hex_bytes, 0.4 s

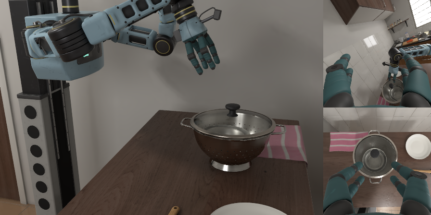R 125 196 962, 41 90 -14, -30 -1 -95, 60, tips 19 -38 131, 19 38 131, -19 39 131, -19 -39 131. L 49 -95 1217, 25 -5 -97, -84 48 -25, 112, tips 19 66 131, 19 -66 131, -19 -66 131, -19 66 131. Camera 496, -1 31 95, 100 2 0

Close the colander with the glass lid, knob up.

8008017EC80480F7FF76B800800800800800800800800800800800800800800800800800800000800800800800800800800800800800800800
